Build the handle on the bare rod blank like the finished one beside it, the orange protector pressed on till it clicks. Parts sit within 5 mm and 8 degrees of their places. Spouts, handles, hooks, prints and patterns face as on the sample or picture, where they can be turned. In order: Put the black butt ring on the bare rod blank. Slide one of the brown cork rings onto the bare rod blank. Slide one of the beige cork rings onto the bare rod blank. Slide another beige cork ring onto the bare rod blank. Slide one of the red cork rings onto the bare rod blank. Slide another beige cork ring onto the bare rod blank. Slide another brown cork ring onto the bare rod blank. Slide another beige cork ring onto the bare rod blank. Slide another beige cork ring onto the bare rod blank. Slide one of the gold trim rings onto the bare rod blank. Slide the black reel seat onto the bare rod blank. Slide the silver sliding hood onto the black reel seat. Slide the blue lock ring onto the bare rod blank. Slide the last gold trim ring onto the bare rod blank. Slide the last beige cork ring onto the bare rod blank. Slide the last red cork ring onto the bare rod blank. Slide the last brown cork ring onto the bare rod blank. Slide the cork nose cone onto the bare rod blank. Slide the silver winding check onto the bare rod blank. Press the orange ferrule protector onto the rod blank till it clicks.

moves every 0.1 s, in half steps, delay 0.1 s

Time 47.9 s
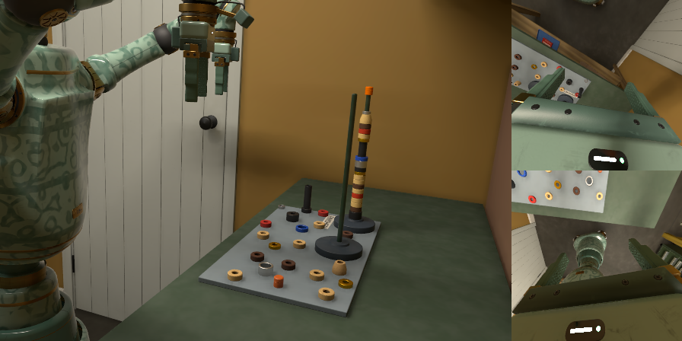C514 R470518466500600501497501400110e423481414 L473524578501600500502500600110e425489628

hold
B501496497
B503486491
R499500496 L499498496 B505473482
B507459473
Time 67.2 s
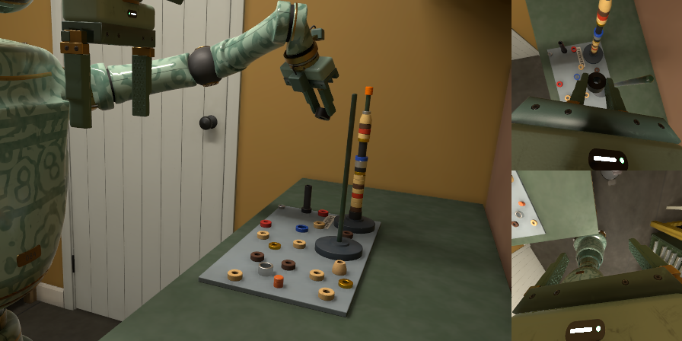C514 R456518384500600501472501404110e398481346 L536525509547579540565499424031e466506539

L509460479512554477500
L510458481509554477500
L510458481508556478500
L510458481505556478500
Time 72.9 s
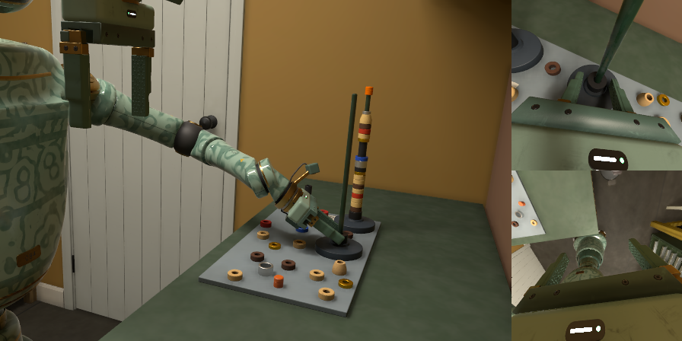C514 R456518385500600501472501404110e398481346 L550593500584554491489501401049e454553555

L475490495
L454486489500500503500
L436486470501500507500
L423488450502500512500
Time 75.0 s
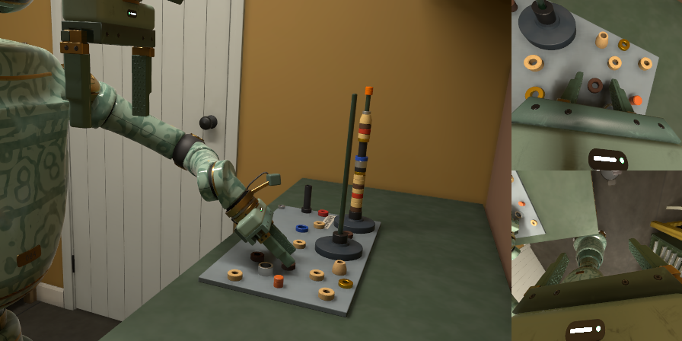C514 R456518384500600501472501404110e398481346 L521598474573568493490501401049e456560545

L500512500
hold
hold
L498498501500500500468
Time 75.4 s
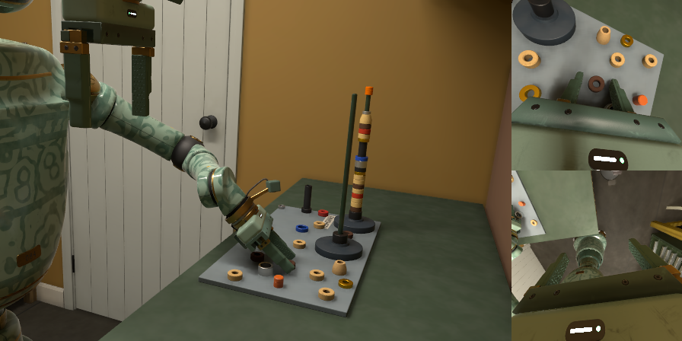C514 R456518384500600501472501404110e398481346 L521600474573568493490501401049e455561545

hold
hold
hold
L500494500
L501476502
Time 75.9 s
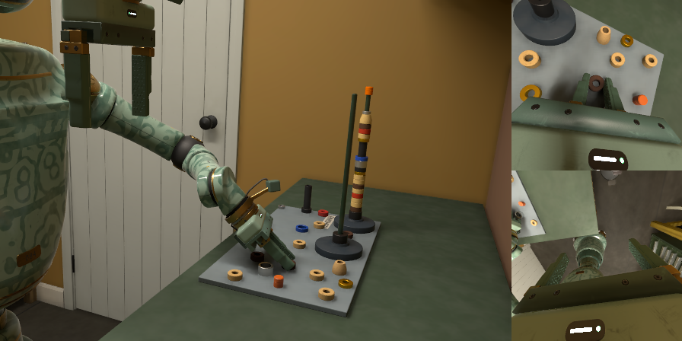C514 R456518385500600501472501404110e398481346 L521600474573568493490501401026e455561545

L504454507
L510430515
L515414521
L519402526
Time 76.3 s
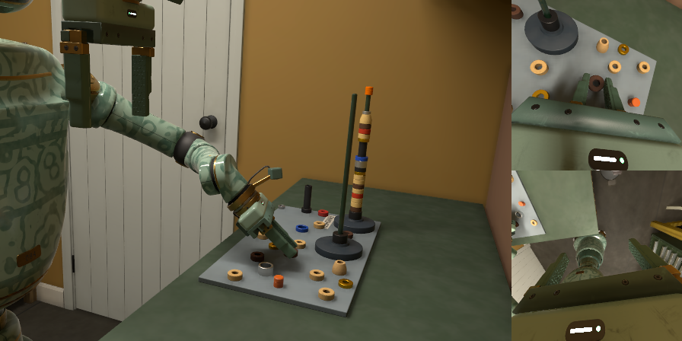C514 R456518384500600501472501404110e398481346 L522592475573568493490500401026e457558547

L520400530
L520400530
L521398532
L523400530
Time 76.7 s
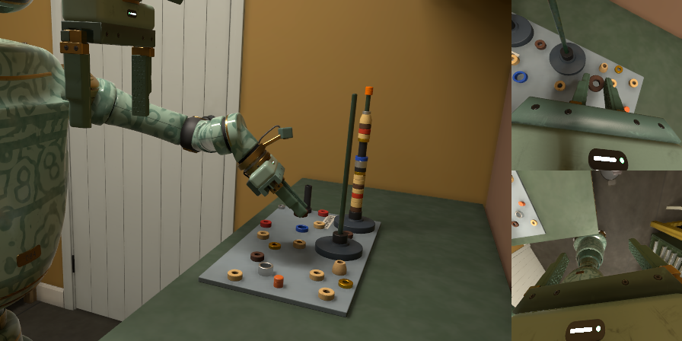C514 R456518385500600501472501404110e398481346 L526571481573568493490500401026e459548550

L523400530
L521400532
L523398533
L523400533
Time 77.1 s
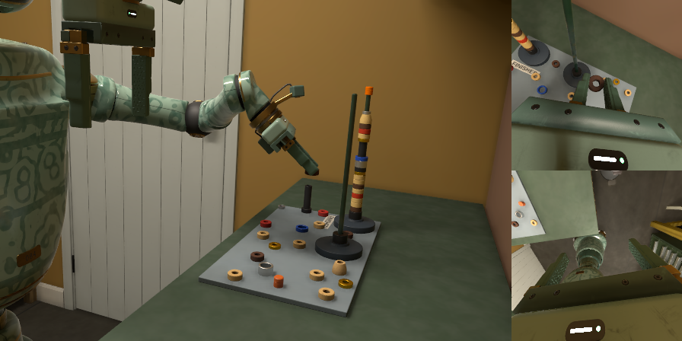C514 R456518384500600501472501404110e398481346 L531548488573568493490500401026e461536552

L524400532
L523402530
L523398530
L522404529
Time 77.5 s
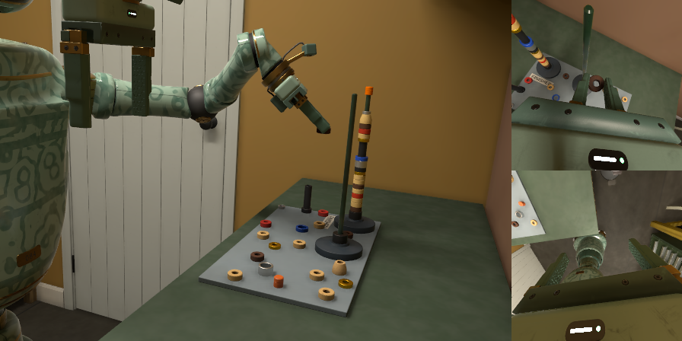C514 R456518385500600501472501404110e398481346 L536527495573568493490500401026e463526551

L522408526
L519424523
L514446514
L506470508
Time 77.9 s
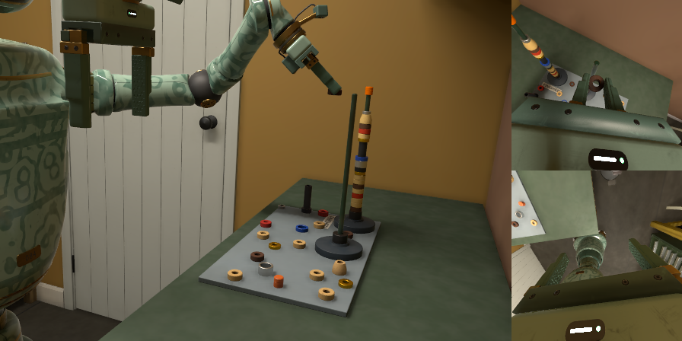C514 R456518385500600501472501404110e398481346 L541510500573568492490500401026e465517547

hold
hold
hold
hold
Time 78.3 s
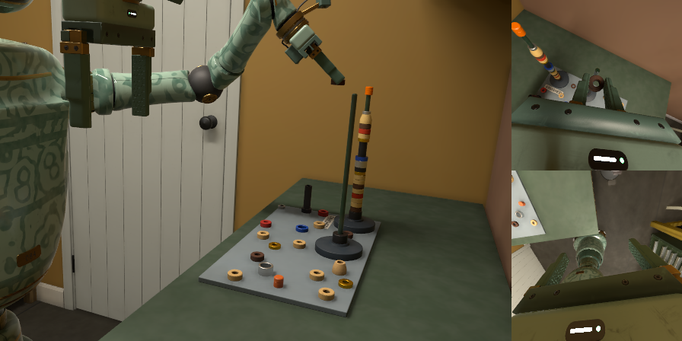C514 R456518385500600501472501404110e398481346 L541508501573568493490500401026e465517547

L519500497
L536502496
L542506494
L537508495500500500500
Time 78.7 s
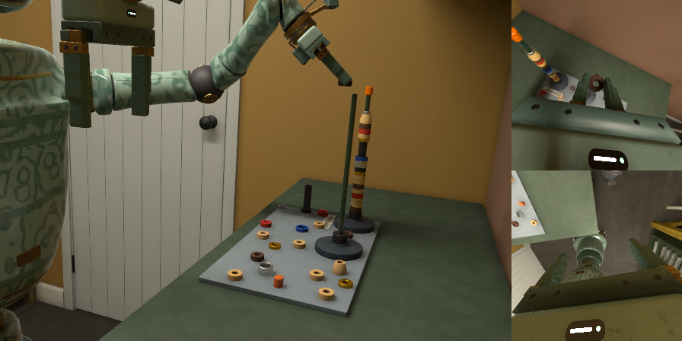C514 R456518385500600501472501404110e398481346 L546508500573568492490500401026e466517544

L524512498
L510512499
L500514500
L498512501
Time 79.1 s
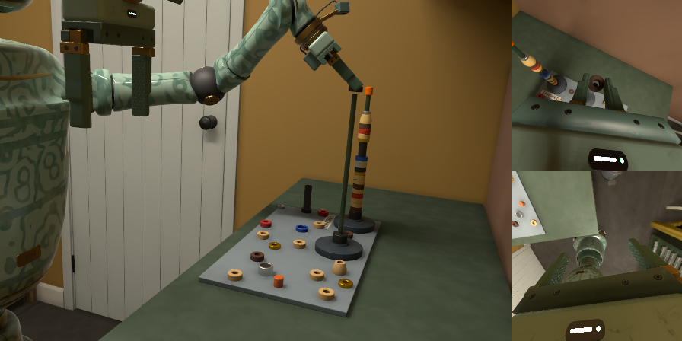C514 R456518385500600501472501404110e398481346 L551511500573568493490500401026e467517541

L498508501
hold
hold
L497512500
L499526498
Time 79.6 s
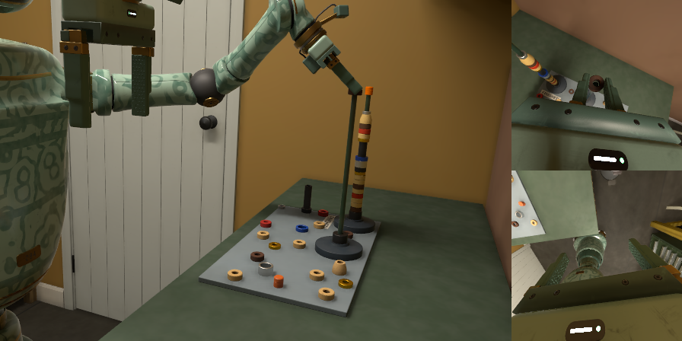C514 R456518384500600501472501404110e398481346 L550512500573568493490500401026e467518541

L500552500
L500576500
L500596500
L500610500
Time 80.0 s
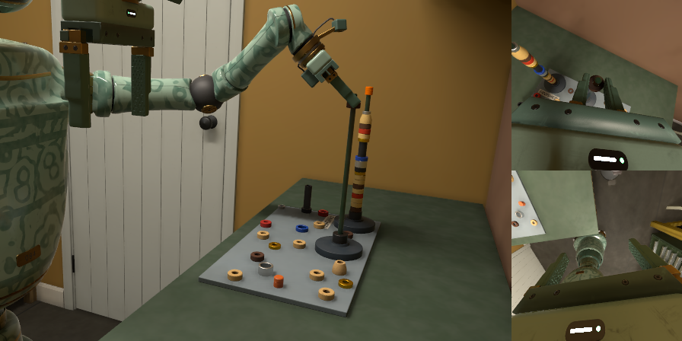C514 R456518384500600501472501404110e398481346 L550521500573568493490500401026e466524544

L500616500
L500620500
L500618500
L500620500e482544515
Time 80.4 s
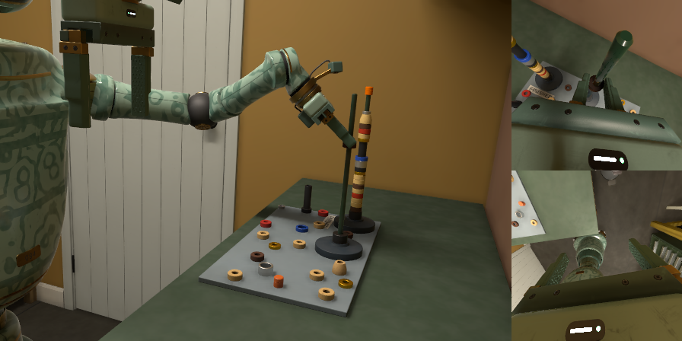C514 R456518385500600501472501404110e398481346 L550543500573568493490500401026e463535549

L500618500
L500618500
L500620500
L500616500
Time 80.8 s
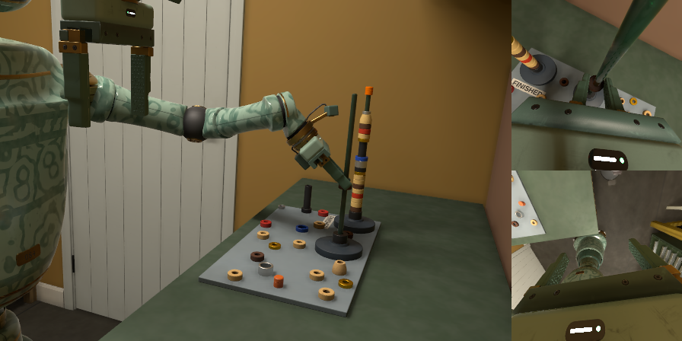C514 R456518385500600501472501404110e398481346 L551566499573568493490500401026e460544552

L500600500
L500582500
L500558500500500503500
L503540500501500504500
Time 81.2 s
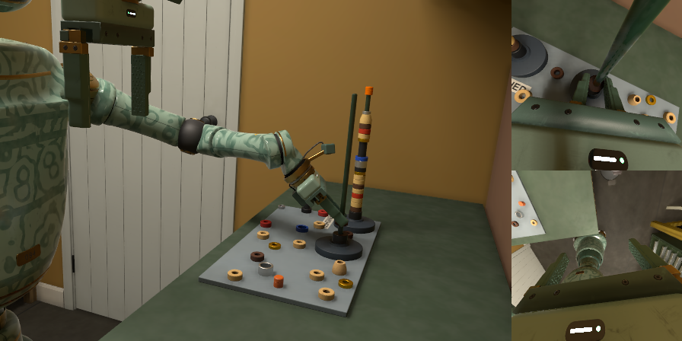C514 R456518385500600501472501404110e398481346 L551586499573568493490500401026e457552551

L503522500
hold
hold
L500506500500500503520
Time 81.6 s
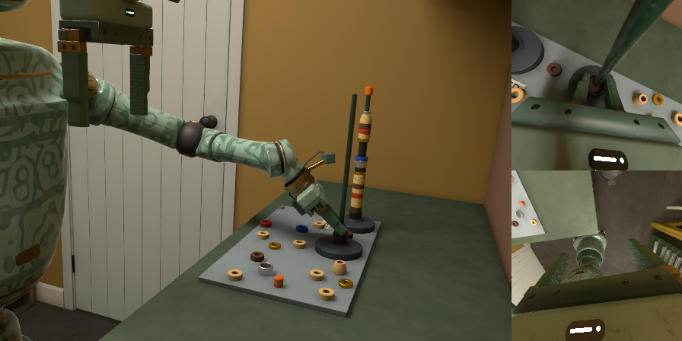C514 R456518384501600501472501404110e398481346 L551590499572569493490501401026e457553550

L500500500
L500498500
L496494501
L479492502
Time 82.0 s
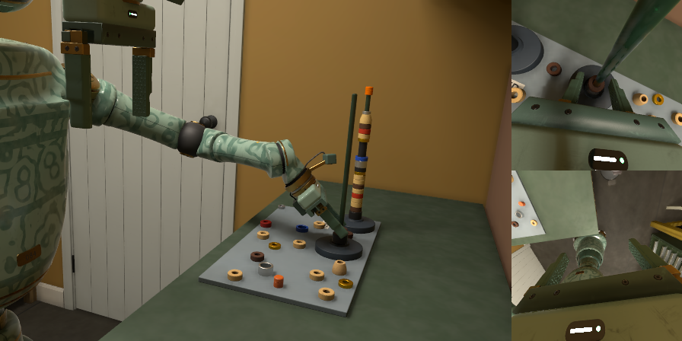C514 R457518385500600501472501404110e398481346 L551590499571570493489500401046e457553551

L460490505
L440490509
L424492509500500497500
L420498510
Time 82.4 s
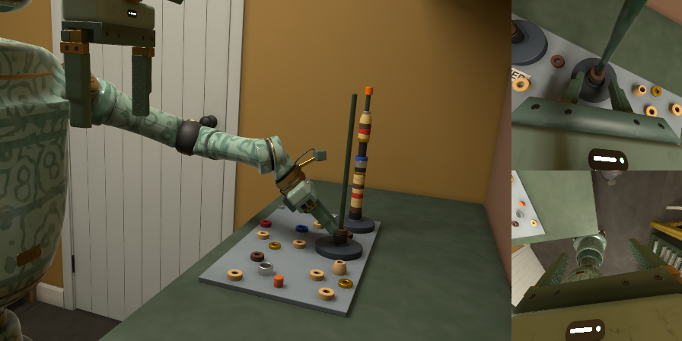C514 R457518385500600501472501404110e398481346 L544588500572569493490500401046e454552556

L425506511500500497500
L444512508
L463514505
L481510503500500500500
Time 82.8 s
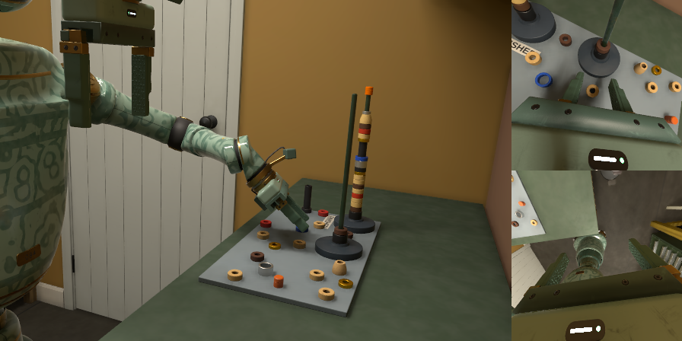C514 R456518385500600501472501404110e398481346 L528589502573568493490501401046e446552565

hold
hold
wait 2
L506512500
L510524499
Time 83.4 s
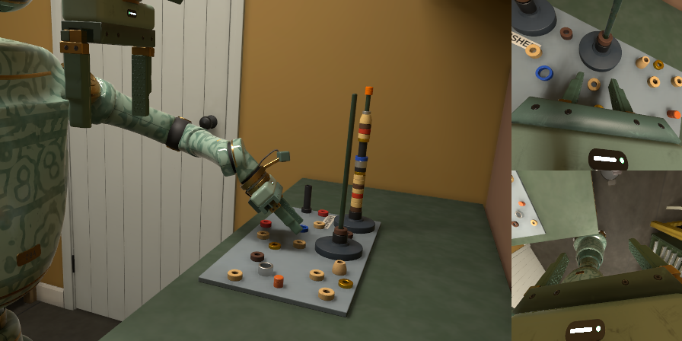C514 R456518385500600501472501404110e398481346 L527590503573568493489501401046e446552566

L510536499
L506536500
L500532500
L499522498
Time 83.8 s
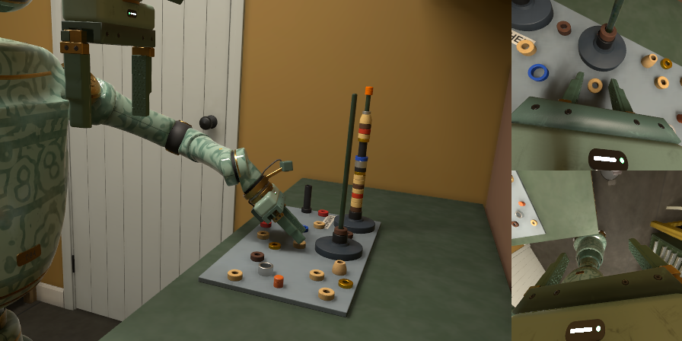C514 R456518385500600501472501404110e398481346 L529597503573568493490501401046e446555564

L499510498
hold
L498500501
L498500501500500500470
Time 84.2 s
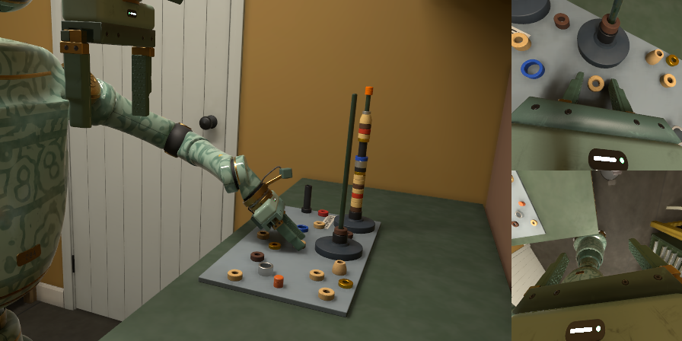C514 R456518385500600501472501404110e398481346 L529600502573568493489501401046e446556564

hold
hold
L500498500
L500494500
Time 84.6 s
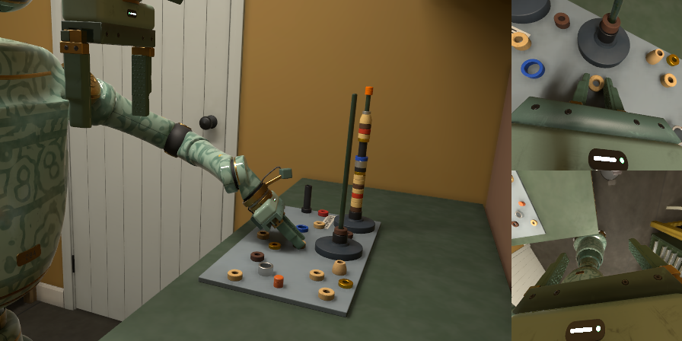C514 R456518385500600501472501404110e398481346 L529600502573568493489501401026e446556564

L500474500
L503450500
L507422499
L510402499
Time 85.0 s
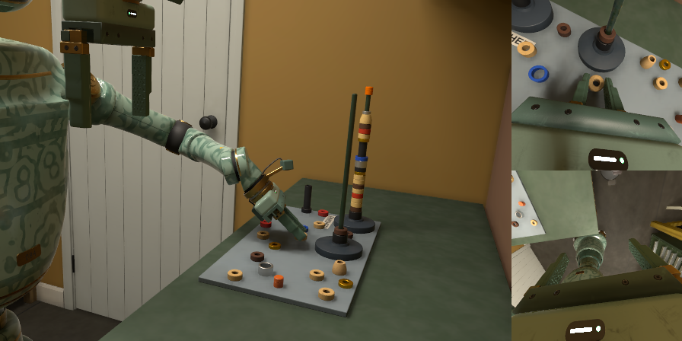C514 R456518385500600501472501404110e398481346 L529593502573568493489501401026e446554564

L512390498
L513386497
L515386496
L516386497
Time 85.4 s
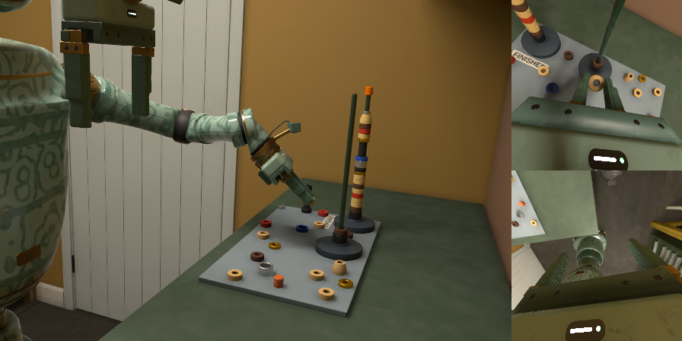C514 R456518385500600501472501404110e398481346 L532571502573568493489501401026e450547564

L514388498
L514388498
L516388497
L516388497
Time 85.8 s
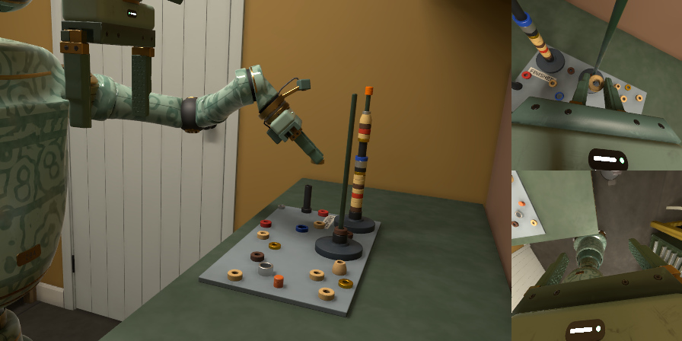C514 R456518385500600500472501404110e398481346 L535547502573568493490501401026e456538561

L516388497
L516388497
L516388497
L516396497
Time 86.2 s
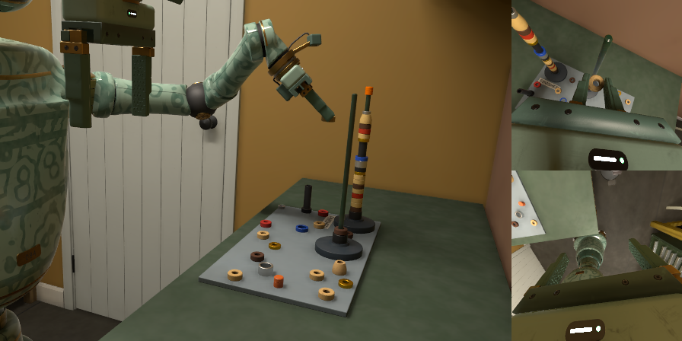C514 R456518385500600500472501404110e398481346 L539521501573568493490500401026e463525552

L514414498
L510440499
L506466500
hold
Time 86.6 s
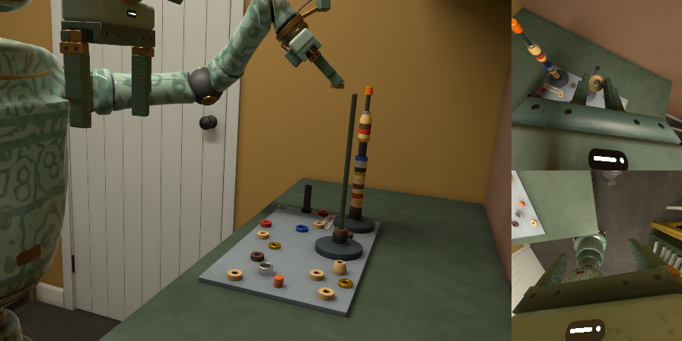C514 R456518384500600500472501404110e398481346 L541508501573568493490500401026e465518547

hold
hold
hold
L517500499
L534502497
